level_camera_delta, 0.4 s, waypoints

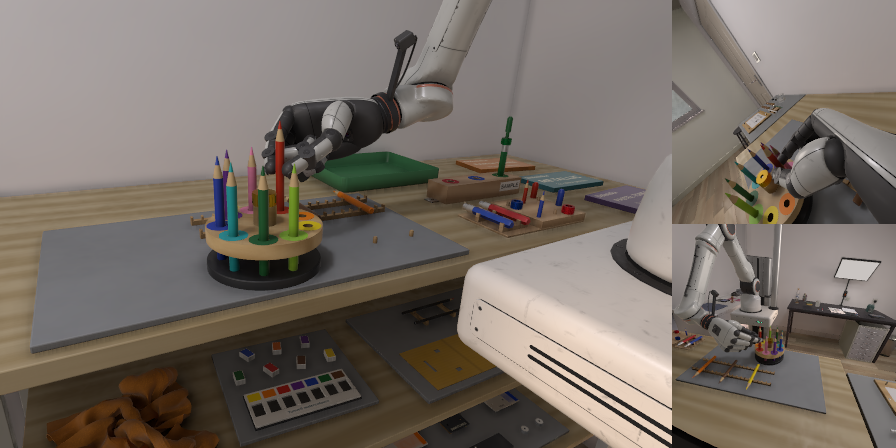R -67 144 611, -36 43 -83, -91 2 41, 0, tips 22 52 176, 23 80 178, 9 64 89, -15 61 80, -31 59 72. Base. Camera 273, 2 35 94, 100 -4 0

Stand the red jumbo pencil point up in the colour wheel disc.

R500510500t501511497i502489496m500499500r500500500l501499501 B500500500
